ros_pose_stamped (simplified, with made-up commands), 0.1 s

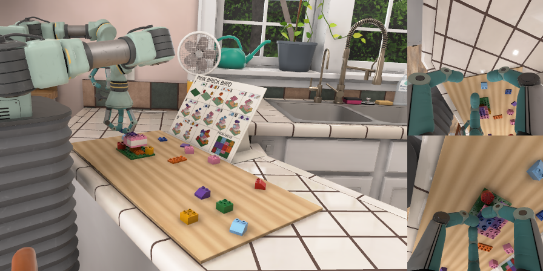R 445 71 91, 0 1 -100, 100 -10 0, 17, tips 0 -2 128, 22 9 132, -22 8 132. L 549 370 194, 0 0 -100, 98 22 0, 47, tips 0 31 133, 27 -16 132, -27 -16 133. Base. Camera -137 -999 442, 65 70 -28, 74 -67 5
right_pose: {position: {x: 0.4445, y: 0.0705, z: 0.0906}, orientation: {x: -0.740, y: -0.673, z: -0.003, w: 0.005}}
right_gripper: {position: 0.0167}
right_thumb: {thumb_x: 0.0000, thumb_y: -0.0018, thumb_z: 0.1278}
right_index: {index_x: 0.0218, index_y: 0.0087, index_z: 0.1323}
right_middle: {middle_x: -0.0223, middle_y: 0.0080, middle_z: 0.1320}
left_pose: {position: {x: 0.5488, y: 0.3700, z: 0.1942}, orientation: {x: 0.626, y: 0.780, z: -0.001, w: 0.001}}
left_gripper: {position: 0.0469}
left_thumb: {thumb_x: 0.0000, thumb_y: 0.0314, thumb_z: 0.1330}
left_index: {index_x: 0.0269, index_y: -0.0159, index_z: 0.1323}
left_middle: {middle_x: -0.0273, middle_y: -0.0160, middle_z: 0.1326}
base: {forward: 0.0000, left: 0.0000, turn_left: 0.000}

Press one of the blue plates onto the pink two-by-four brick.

right_pose: {position: {x: 0.4445, y: 0.0708, z: 0.0903}, orientation: {x: -0.739, y: -0.674, z: -0.003, w: 0.005}}
right_gripper: {position: 0.0019}
right_thumb: {thumb_x: 0.0000, thumb_y: -0.0019, thumb_z: 0.1278}
right_index: {index_x: 0.0109, index_y: 0.0069, index_z: 0.1268}
right_middle: {middle_x: -0.0114, middle_y: 0.0065, middle_z: 0.1266}
left_gripper: {position: 0.0471}
left_thumb: {thumb_x: 0.0000, thumb_y: 0.0313, thumb_z: 0.1330}
left_index: {index_x: 0.0263, index_y: -0.0154, index_z: 0.1326}
left_middle: {middle_x: -0.0272, middle_y: -0.0153, middle_z: 0.1328}
base: {forward: -0.0001, left: 0.0001, turn_left: 0.000}
